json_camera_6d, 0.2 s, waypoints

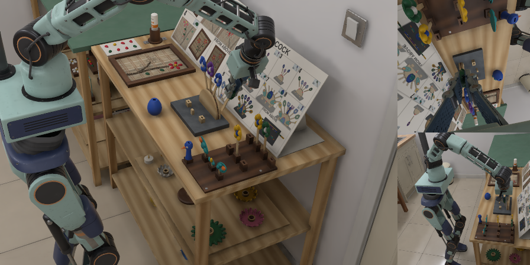R 101 -126 1601, -22 47 86, -89 25 -37, 8. Base. Camera 1066, 2 -79 -61
{"arm": {"position": [0.101, -0.126, 1.601], "rotation": [0.388, 0.848, -0.361, -0.894, 0.251, -0.371], "gripper": 0.008}, "base": [0.000, 0.000, 0.000]}

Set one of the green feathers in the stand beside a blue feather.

{"arm": {"position": [0.097, -0.141, 1.628], "rotation": [0.329, 0.931, -0.162, -0.897, 0.254, -0.361], "gripper": 0.000}, "base": [0.000, 0.000, 0.000]}
